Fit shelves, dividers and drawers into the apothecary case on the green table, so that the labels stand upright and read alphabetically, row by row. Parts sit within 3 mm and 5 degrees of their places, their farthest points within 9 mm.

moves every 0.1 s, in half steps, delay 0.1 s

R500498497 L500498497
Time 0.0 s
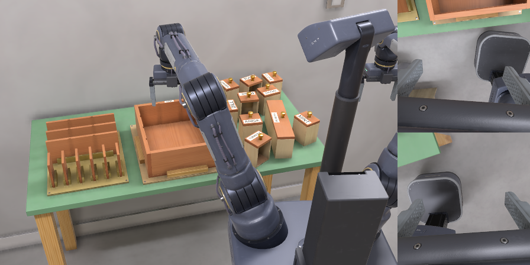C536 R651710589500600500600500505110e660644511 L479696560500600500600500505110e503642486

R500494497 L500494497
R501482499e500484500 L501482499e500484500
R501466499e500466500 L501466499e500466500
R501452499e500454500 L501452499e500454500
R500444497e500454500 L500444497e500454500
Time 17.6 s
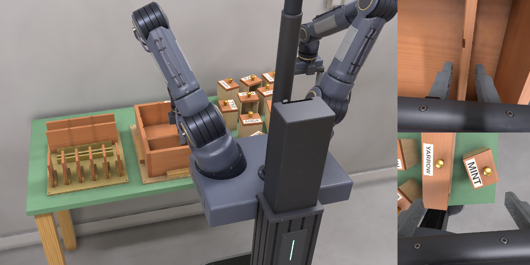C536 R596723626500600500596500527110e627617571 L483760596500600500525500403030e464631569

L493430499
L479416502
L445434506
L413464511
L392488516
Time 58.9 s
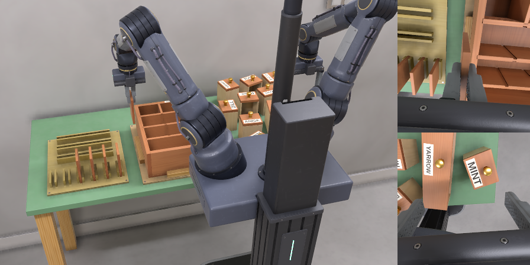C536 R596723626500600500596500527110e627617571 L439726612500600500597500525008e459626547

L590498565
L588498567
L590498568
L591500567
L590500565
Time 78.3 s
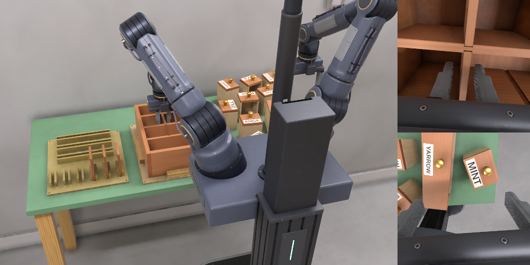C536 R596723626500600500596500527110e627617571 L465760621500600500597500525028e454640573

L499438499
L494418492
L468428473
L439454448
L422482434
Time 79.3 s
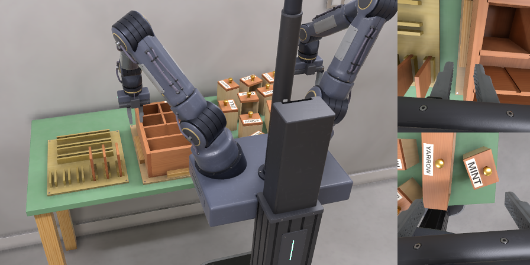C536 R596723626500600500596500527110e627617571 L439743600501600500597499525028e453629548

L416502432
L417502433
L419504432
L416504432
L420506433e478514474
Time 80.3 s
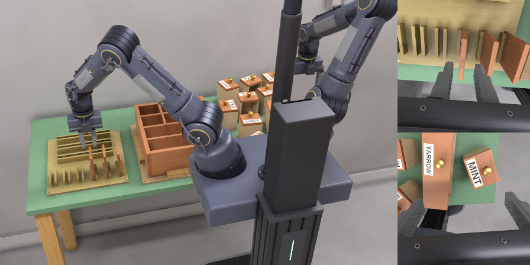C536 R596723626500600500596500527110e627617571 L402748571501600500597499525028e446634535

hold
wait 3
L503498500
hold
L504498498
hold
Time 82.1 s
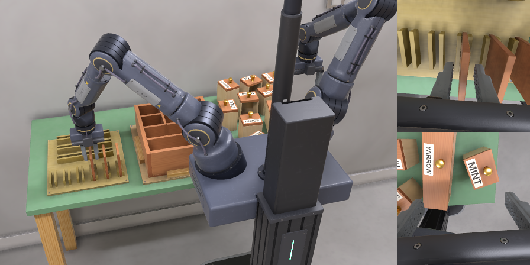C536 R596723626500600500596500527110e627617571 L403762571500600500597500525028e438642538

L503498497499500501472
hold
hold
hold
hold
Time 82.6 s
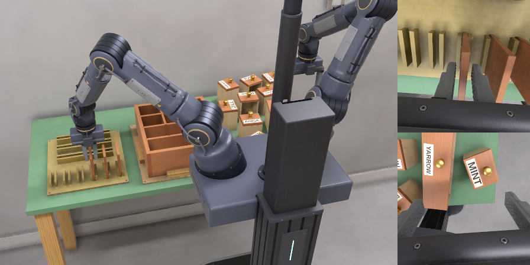C536 R596723626500600500596500527110e627617571 L403762571500600499597500525014e439642539

hold
hold
hold
L501474499
L501448499
L501416499
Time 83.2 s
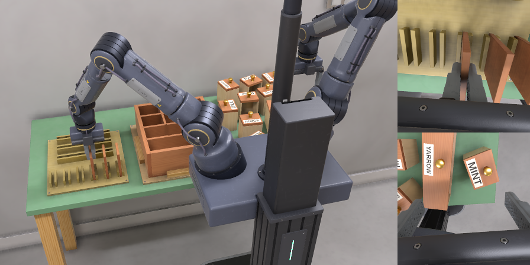C536 R596723626500600500596500527110e627617571 L403759571500600499597500525008e439641539

L504398498
L511388505
L523390513
L548410528
L572432546
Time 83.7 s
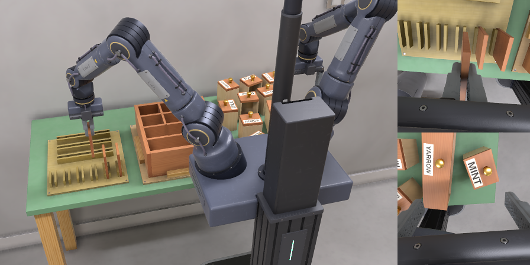C536 R596723626500600500596500527110e627617571 L406733573499600499597501525008e453628534

L589462557
L597484561
L598496562
L598498562
L600498564
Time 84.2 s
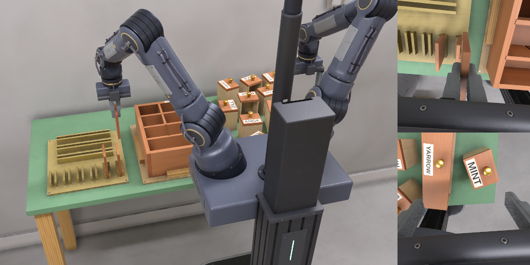C536 R596723626500600500596500527110e627617571 L429726589500600499597501525008e462622534

L598500562e493504519
L598500562e488508524
L599500561
L601498562
L600498564
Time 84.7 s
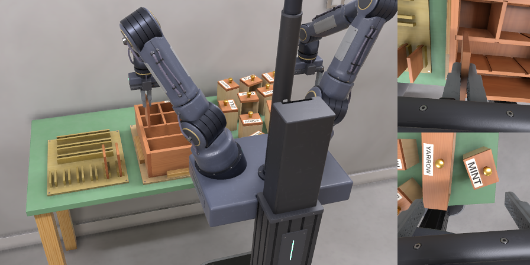C536 R596723626500600500596500527110e627617571 L454726605499600499597501525008e460624540

L600498564
L598500562
L594504558
L585508553
L563516538
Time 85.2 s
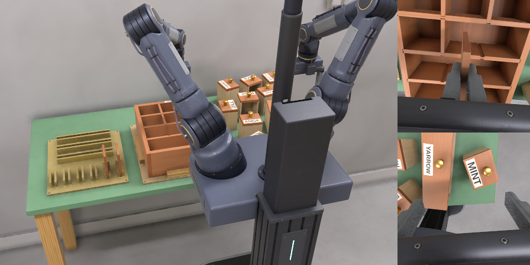C536 R596723626500600500596500527110e627617571 L479727622500600499597501525008e460627556

L542520526
L520514511
hold
hold
hold
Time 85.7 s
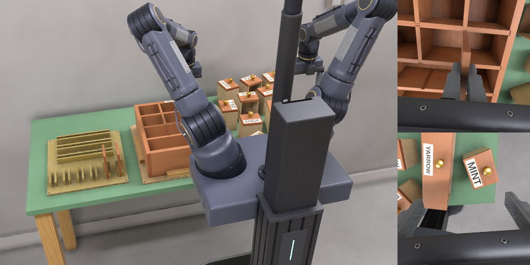C536 R596723626500600500596500527110e627617571 L487730627500600499597500525008e461630566

hold
hold
L497498497
hold
L497500497
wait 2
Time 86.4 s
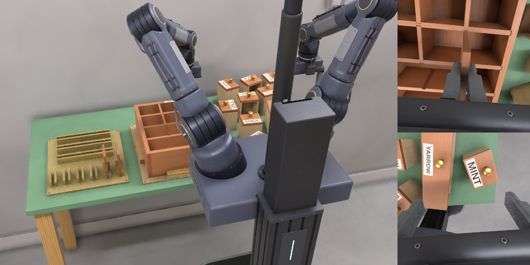C536 R596723626500600500596500527110e627617571 L486730627500600499597500525008e461630565

hold
L501510499
L503520497
L501522499e490512513
L501518499
L501516499
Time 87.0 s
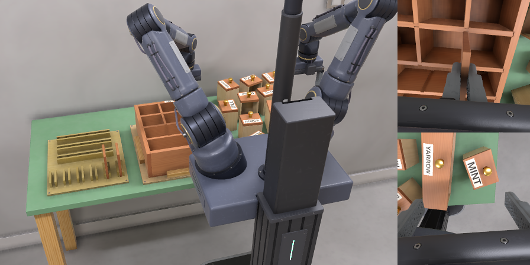C536 R596723626500600500596500527110e627617571 L486734627500600499597500525008e460632567

L500514497
L500510497
hold
hold
hold
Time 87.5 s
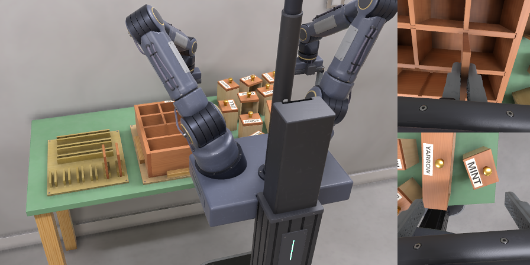C536 R596723626500600500596500527110e627617571 L486737627500600499597500525008e460633569

L499522499
L499544499
L499564499
L500570497
L500572497
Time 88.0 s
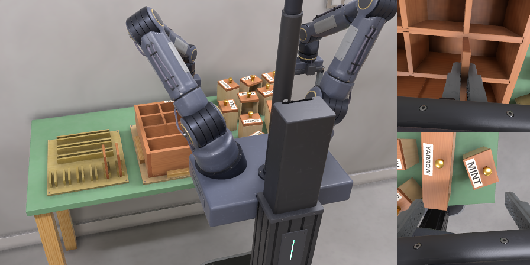C536 R596723626500600500596500527110e627617571 L486746627500600499597500525008e459636573

L499568499
L499554499
L500538497
L500526497
L499522499
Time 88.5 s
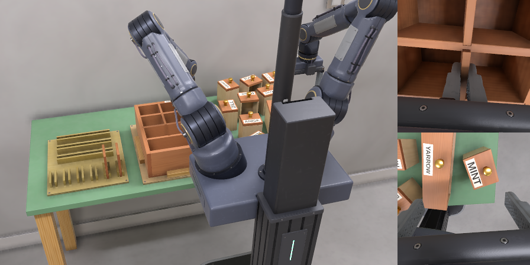C536 R596723626500600500596500527110e627617571 L486759627500600499597500525008e459642581

L499514499
hold
hold
L499500499
hold
hold
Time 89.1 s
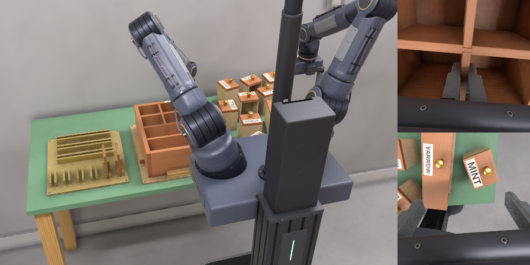C536 R596723626500600500596500527110e627617571 L486760627500600499597500525008e459644582

hold
L500498497
hold
hold
hold
L500498497500500500520
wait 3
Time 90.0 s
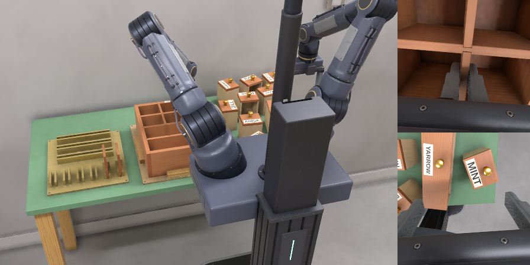C536 R596723626500600500596500527110e627617571 L486760627500600499597500525018e459643582

L500500500
hold
L501494499
L500478497
L499456499
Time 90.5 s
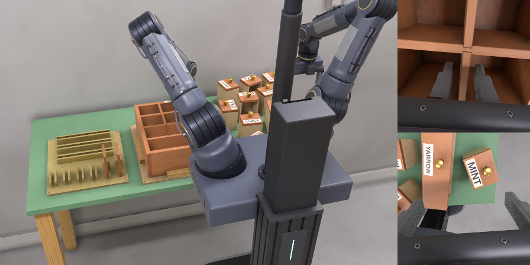C536 R596723626500600500596500527110e627617571 L486760627500600499597500525028e459643582

L493428493
L480414484
L451432462
L422466443
L407490432
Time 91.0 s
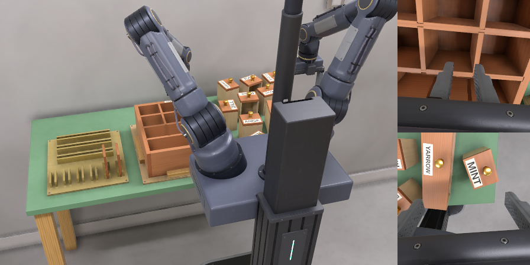C536 R596723626500600500596500527110e627617571 L479743622500600500597500525028e458634569

L406500431
L404502429
L404504429501500501500
L404502429e488492440
L404502429e490496444
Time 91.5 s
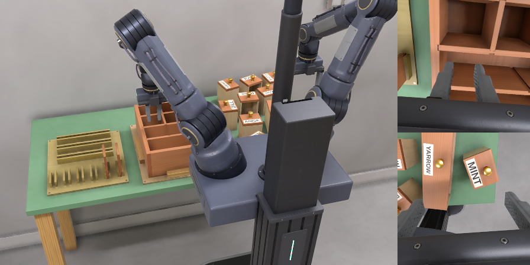C536 R596723626500600500596500527110e627617571 L455744604500600500597500525028e455629550

L407502432
L406504431
L407502432
L407504432
L412506433
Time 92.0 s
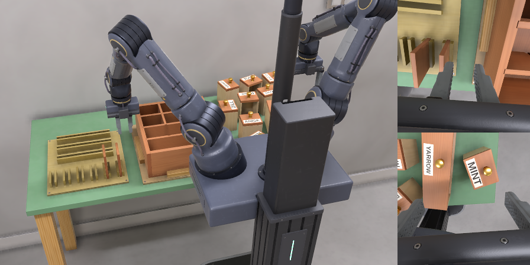C536 R596723626500600500596500527110e627617571 L430744586500600500597500525028e453628538

L418508439
L439514454
L462518470
L485512486
hold
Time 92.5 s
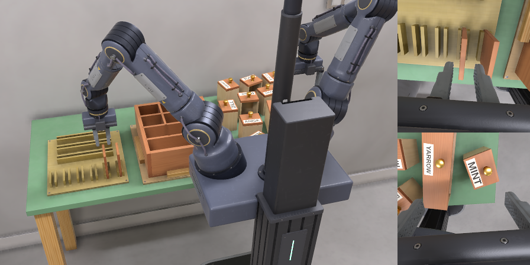C536 R596723626500600500596500527110e627617571 L414748574500600500597500525028e449631534

hold
L501498499
L501502499
L501518499
L503536500
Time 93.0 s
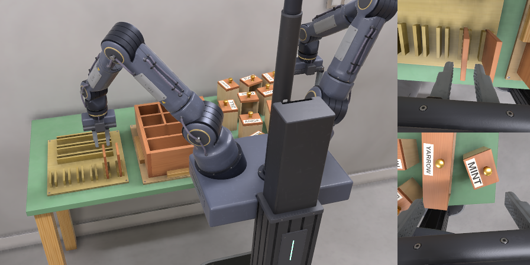C536 R596723626500600500596500527110e627617571 L414749574500600500597500525028e449632534

L503546500
L503546500
L501542499
L501534499
L501518499
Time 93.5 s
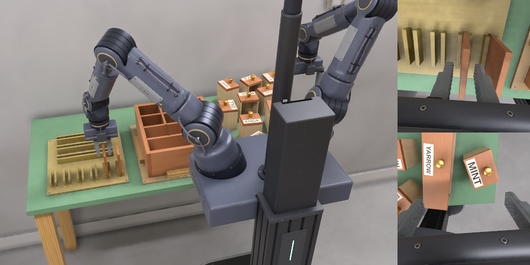C536 R596723626500600500596500527110e627617571 L414760574500600500597500525028e442637537

hold
L503498497
L503498497500500500472
hold
hold
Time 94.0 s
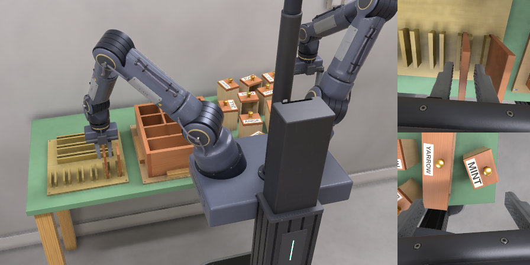C536 R596723626500600500596500527110e627617571 L414762574500600500597500525028e441639538

hold
hold
hold
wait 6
L503476500
L503450500
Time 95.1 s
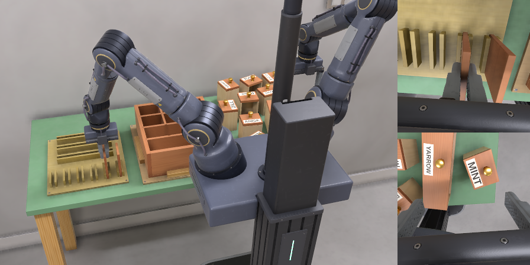C536 R596723626500600500596500527110e627617571 L414762574500600500597500525008e441639538

L501418499e540460469
L504400498
L511390502
L523390511
L549406524
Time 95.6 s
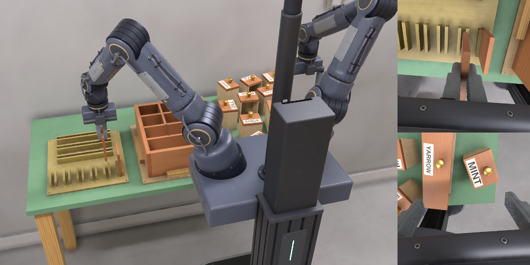C536 R596723625500600500596500527110e627617571 L416739574499600500597500525008e453628532

L573430536
L590462544
L599484547
L602496549
L602498549
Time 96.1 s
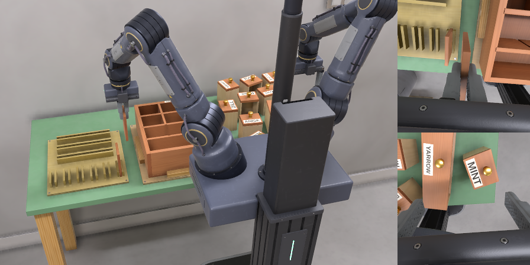C536 R596723626500600500596500527110e627617571 L436726585499600500597501525008e466621530

L603500551
L603502551
L599504549
L586508543
L565516531e474516536
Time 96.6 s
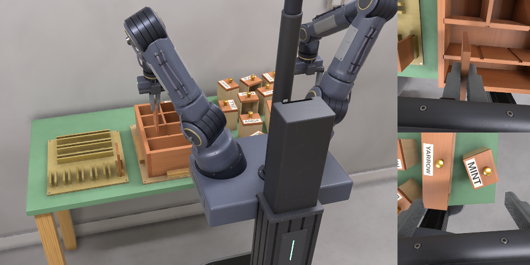C536 R596723626500600500596500527110e627617571 L462727599499600500597501525008e464621535

L542520517
L520514508
L507504501
hold
hold
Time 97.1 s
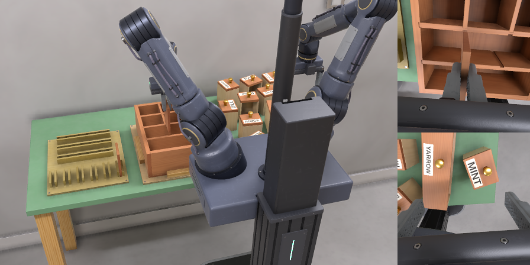C536 R596723626500600500596500527110e627617571 L470730603500600500597500525008e460624541

hold
hold
L499500499
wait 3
L500510497
L500520497
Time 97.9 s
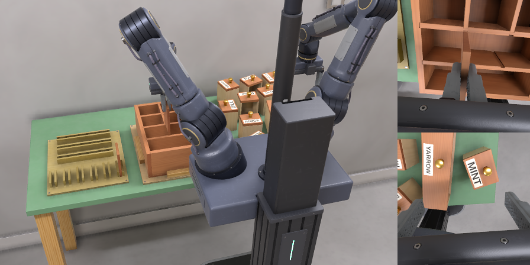C536 R596723626500600500596500527110e627617571 L470730603500600500597500525008e460624541

L501522499
L501518499
L500516497
L500516497
hold
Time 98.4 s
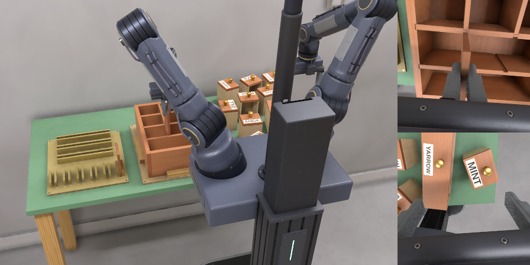C536 R596723626500600500596500527110e627617571 L470736603500600500597500525008e457626545

hold
hold
L499520499
L499542499
L499560499
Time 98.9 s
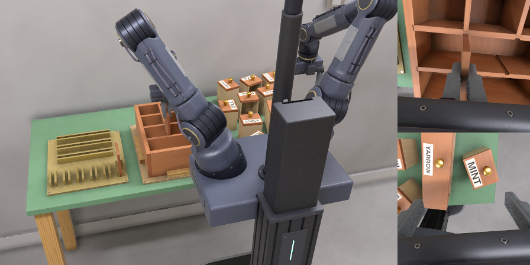C536 R596723626500600500596500527110e627617571 L470739603500600500597500525008e456627546

L500568497
L500570497
L500566497
L500550497
L500534497
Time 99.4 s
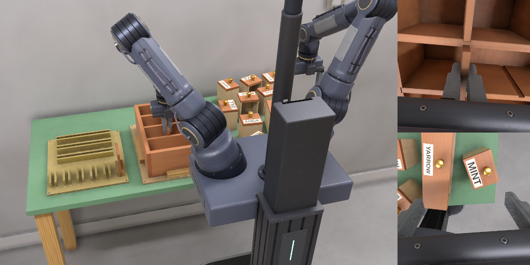C536 R596723626500600500596500527110e627617571 L470756603500600500597500525008e450635558

L500524497e488518516
L499520499
L499512499
hold
hold
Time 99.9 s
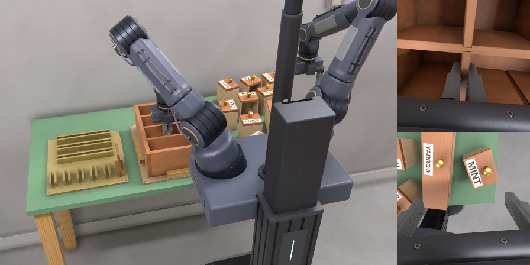C536 R596723625500600500596500527110e627617571 L470760603500600500597500525008e448638562

hold
L499500499
hold
hold
hold
L500498497
hold
hold
hold
L501498499500500500520
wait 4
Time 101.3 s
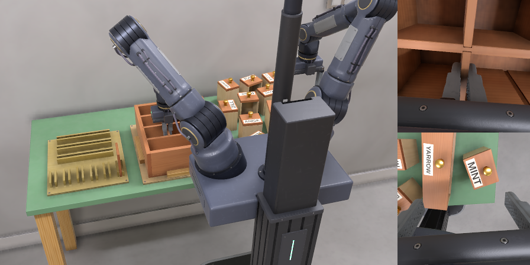C536 R596723626500600500596500527110e627617571 L470760603500600500597500525008e448638561

hold
L499496499
L499480499
L499458499
L494430495
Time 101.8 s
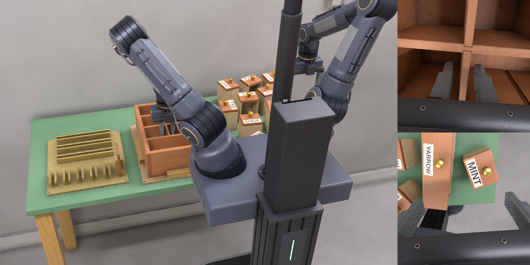C536 R596723626500600500596500527110e627617571 L469759603500600500597500525028e449637560

L483416486
L451434470
L421466453
L405492443
L402502441
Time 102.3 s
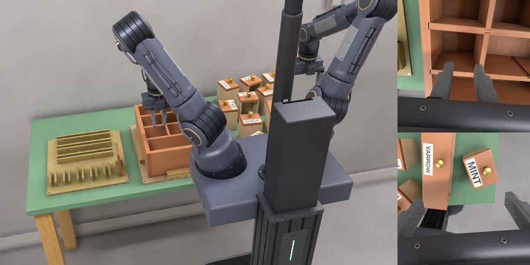C536 R596723625500600500596500527110e627617571 L460743597500600500597500525028e454628543

L403506439
L405506443
L408508443e486508471
L415512447
L439518462
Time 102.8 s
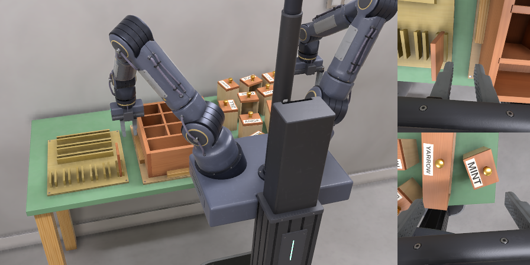C536 R596723626500600500596500527110e627617571 L435745582500600500597500525028e454628534

L464520477
L486512489
hold
L501498499
hold
hold
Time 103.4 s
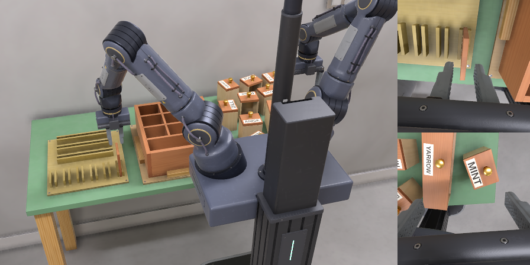C536 R596723626500600500596500527110e627617571 L426748577500600500597500525028e450630532

hold
L503498500
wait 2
L501502499
L501516499
L503534500
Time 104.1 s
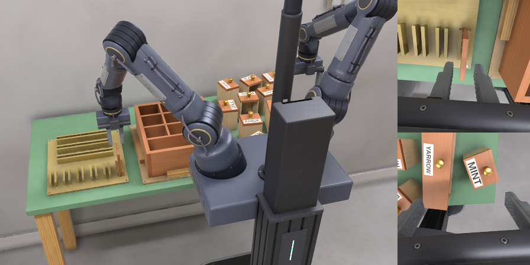C536 R596723626500600500596500527110e627617571 L426749577500600500597500525028e450630532

L503544500
L501548499
L501542499
L501536499
L501520499
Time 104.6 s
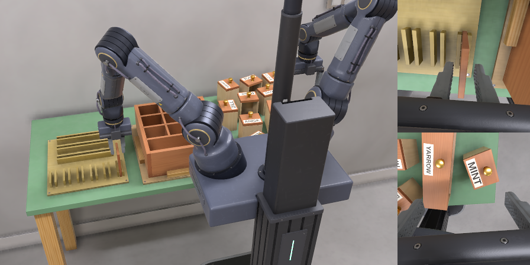C536 R596723626500600500596500527110e627617571 L426760577500600500597500525028e444636536

hold
hold
L501498499500500500472
hold
hold
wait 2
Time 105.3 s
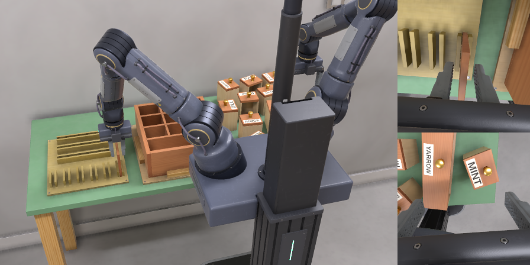C536 R596723626500600500596500527110e627617571 L426762577500600500597500525021e442638537

hold
hold
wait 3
L501476499
L501450499
L503420497
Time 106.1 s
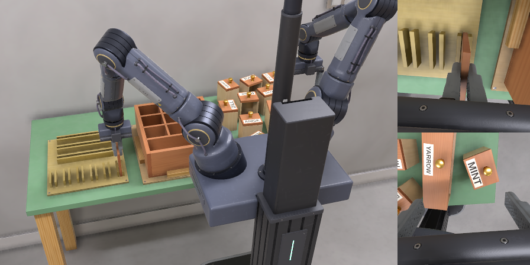C536 R596723626500600500596500527110e627617571 L426761577500600500597500525008e443637537

L504402498
L509392503
L520392508
L546408518
L570428530
